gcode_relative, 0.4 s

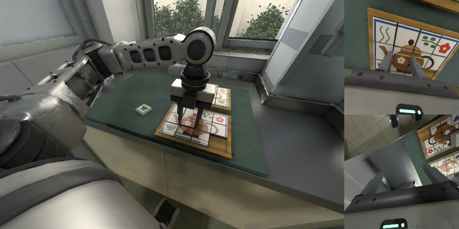R 399 -99 261, 0 0 -100, 0 100 0, 110. L 363 155 37, 0 1 -100, 24 -97 -1, 46. Base. Head 34 42. Camera 109 47 299, 61 42 -67, 56 -83 0

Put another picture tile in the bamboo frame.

T2 G91 G1 X-0.1 Y0.1 Z0.6 A0.0 B0.0 C0.0 S56.2
